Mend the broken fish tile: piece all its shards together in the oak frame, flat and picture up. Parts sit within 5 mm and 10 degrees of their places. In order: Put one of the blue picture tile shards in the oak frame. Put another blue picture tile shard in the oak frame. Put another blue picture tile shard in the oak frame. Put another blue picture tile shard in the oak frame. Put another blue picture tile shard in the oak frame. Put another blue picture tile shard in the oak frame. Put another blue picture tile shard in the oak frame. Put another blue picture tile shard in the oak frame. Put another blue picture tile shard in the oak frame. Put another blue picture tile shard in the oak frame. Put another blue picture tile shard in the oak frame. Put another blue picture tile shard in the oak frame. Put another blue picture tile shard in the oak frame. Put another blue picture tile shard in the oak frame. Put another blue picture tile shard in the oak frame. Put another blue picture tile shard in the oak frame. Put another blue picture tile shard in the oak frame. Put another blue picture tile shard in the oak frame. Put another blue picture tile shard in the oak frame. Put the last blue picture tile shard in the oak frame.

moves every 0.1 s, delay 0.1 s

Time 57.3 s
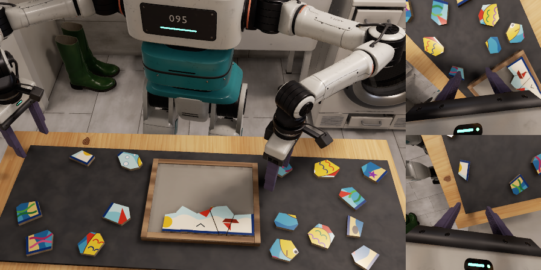C550 R390709423500600500456500410078e360661490 L551712399500600499444499417075e607647444

L555503524501514499500
L549505521501513500500
L542507517501511500500
L531508513501508499500
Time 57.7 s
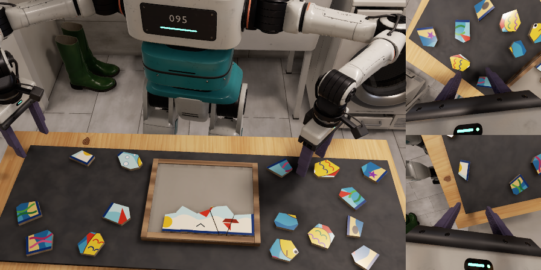C550 R390709423500600500456500410078e360661490 L573714408499600500428499430075e621654464

L520508509500505499500
L511506505
L505503502500501499500
hold
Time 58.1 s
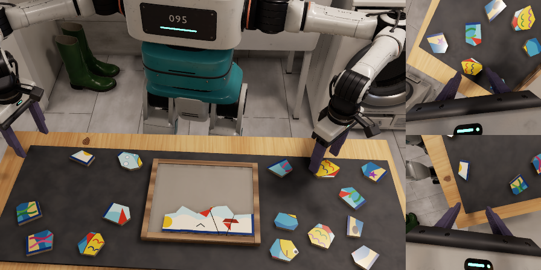C550 R390709423500600500456500410078e360661490 L581717411500600500424500435075e624657473

hold
hold
L499510500
L499520500
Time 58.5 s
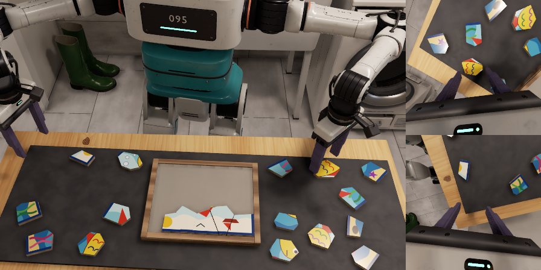C550 R390709423500600500456500410078e360661490 L581718411500600500423500436075e624657473

L500517500
L500508500
hold
hold
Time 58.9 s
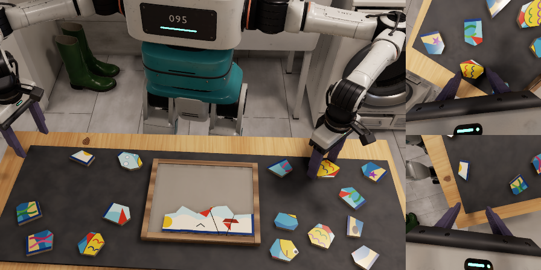C550 R390709423500600500456500410078e360661490 L581724412500600500423500436075e624658473

L500500500500499500481
hold
hold
hold
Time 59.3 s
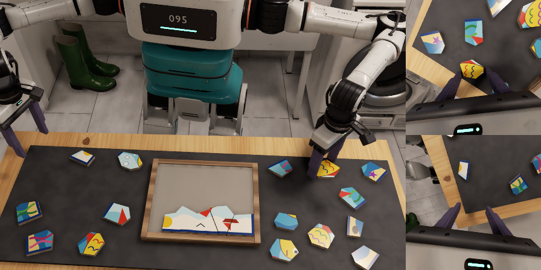C550 R390709423500600500456500410078e360661490 L581724412500600500424500435071e624658473

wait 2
L500499500
L500491500500500500490
L499482500500501500500
L493476498
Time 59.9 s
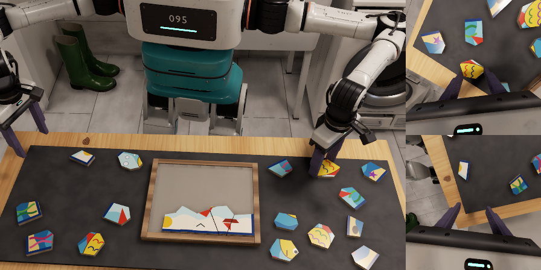C550 R390709423500600500456500410078e360661490 L581722412500600500424500435063e624658473

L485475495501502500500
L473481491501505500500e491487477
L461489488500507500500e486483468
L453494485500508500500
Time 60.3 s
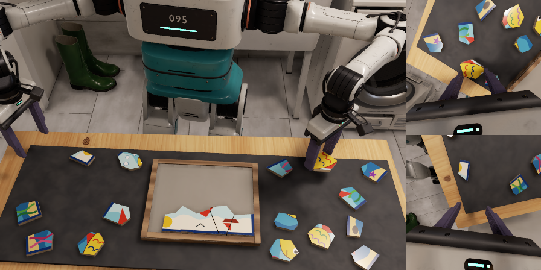C550 R390709423500600500456500410078e360661490 L574712409500600500421500438063e622654466

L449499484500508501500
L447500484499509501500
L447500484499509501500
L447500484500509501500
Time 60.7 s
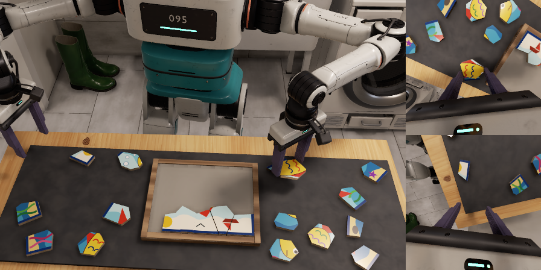C550 R390709423500600500456500410078e360661490 L552711403501600500414501449064e611648448

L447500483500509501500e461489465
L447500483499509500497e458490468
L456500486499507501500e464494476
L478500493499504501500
